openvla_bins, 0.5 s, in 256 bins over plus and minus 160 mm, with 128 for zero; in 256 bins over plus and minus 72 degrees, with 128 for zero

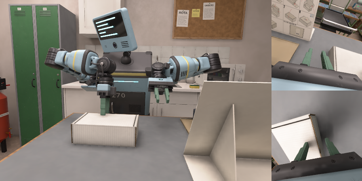R -138 96 781, -3 100 -3, 8 4 100, 56. L 112 38 730, -1 65 -76, -100 -4 -2, 30. Base. Camera 300, 2 -99 -15

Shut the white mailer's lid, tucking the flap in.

127 113 125 128 128 127 97 158 120 140 125 130 146 79 128 128 128
